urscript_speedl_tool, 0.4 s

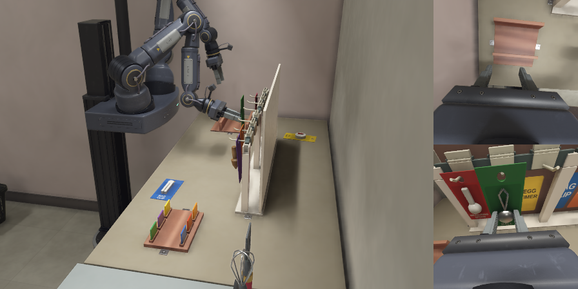R 91 559 1570, 93 29 -20, -21 0 -98, 34. L 16 495 1949, 25 97 -6, -21 0 -98, 59. Base. Camera 717, 0 40 92, 100 0 0

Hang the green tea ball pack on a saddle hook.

speedl(in_tool([0.005, 0.001, 0.016, 0.00, -0.02, -0.01]), a=5) # right
rq_move(185) # right
speedl(in_tool([0.000, 0.000, 0.000, 0.00, 0.00, 0.00]), a=5) # left
rq_move(117) # left
set_base([0.000, 0.000, 0.000])
